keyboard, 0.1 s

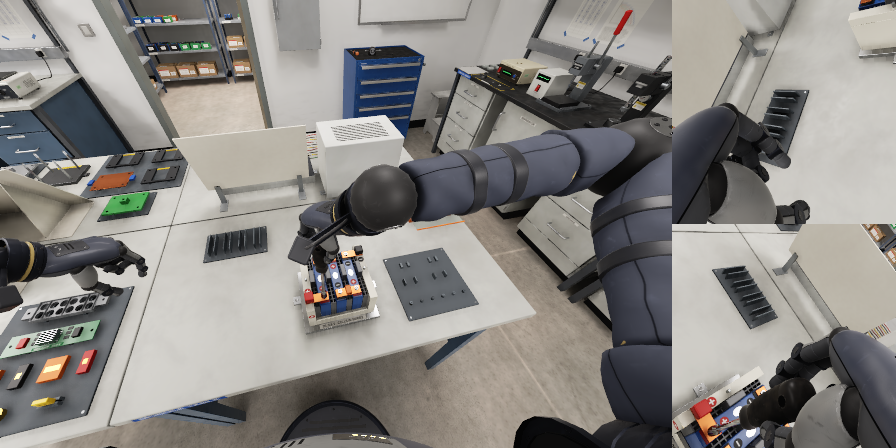R -29 372 268, -1 100 0, -66 -1 75, 26, tips 15 26 124, 24 67 125, 6 67 125, -10 42 57, -22 42 51. L -418 433 239, 0 100 0, -53 0 -85, 19, tips 15 -23 125, 16 -70 125, 6 -43 74, -10 -40 66, -21 -39 59. Base. Camera 676, 0 74 67, 100 0 0

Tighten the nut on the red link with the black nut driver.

R> r1 e12 x15 L> x1
